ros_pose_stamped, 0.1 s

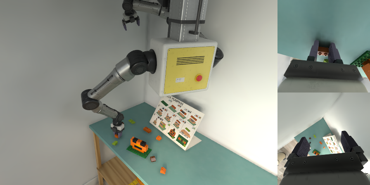R 548 118 806, 45 -27 -85, -2 -95 30, 94. L 291 304 17, 0 0 -100, -73 -68 0, 31. Base. Camera -818 513 947, 85 -29 -44, -31 -95 2
right_pose: {position: {x: 0.5481, y: 0.1181, z: 0.8060}, orientation: {x: 0.961, y: 0.026, z: 0.231, w: 0.149}}
right_gripper: {position: 0.0940}
left_pose: {position: {x: 0.2915, y: 0.3040, z: 0.0173}, orientation: {x: 0.916, y: -0.400, z: -0.002, w: 0.001}}
left_gripper: {position: 0.0306}
base: {forward: 0.0000, left: 0.0000, turn_left: 0.000}

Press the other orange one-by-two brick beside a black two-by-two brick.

left_pose: {position: {x: 0.2914, y: 0.3040, z: 0.0218}, orientation: {x: 0.915, y: -0.404, z: -0.002, w: 0.001}}
left_gripper: {position: 0.0000}
base: {forward: -0.0001, left: -0.0001, turn_left: 0.000}
